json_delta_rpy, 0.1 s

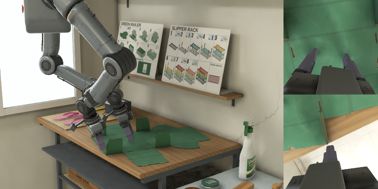R 203 -88 46, 31 4 -95, 14 -99 0, 0. L 366 97 26, 33 -7 -94, -20 -98 0, 75. Base. Camera -10 -1869 695, 21 95 -23, 98 -22 0

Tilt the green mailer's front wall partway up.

{"right": {"position": {"x": -0.7, "y": 1.2, "z": -0.8}}, "left": {"position": {"x": -0.1, "y": -0.5, "z": -3.2}}}
